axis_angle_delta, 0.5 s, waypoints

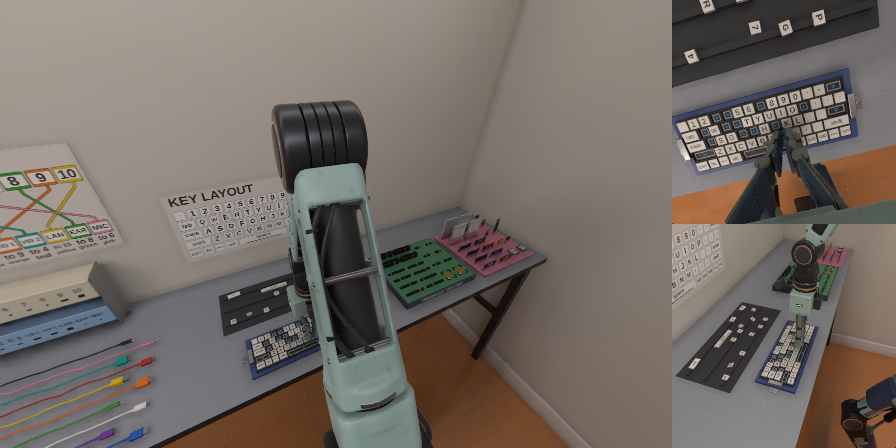R 395 -109 40, -1 0 -100, -16 -99 0, 7. Camera -6 84 715, 68 -47 -56, -57 -82 0

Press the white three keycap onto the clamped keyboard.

position: 5.7 -3.7 3.1; rotation: -0.23 -0.97 -0.03 13.2; gripper: 2.5
